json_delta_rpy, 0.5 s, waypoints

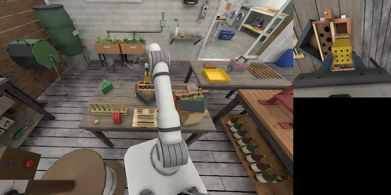R 752 -116 219, -1 0 -100, 94 -33 -1, 51. Base. Head -17 50. Camera -2 127 789, 62 -19 -76, -29 -96 0

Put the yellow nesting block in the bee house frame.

{"arm": {"position": {"x": -0.7, "y": -0.6, "z": -12.3}, "rotation": {"roll": -0.1, "pitch": -0.1, "yaw": -0.1}, "grip": 0.38}, "base": {"forward": 0.1, "left": 0.0, "turn_left": 0.0}}
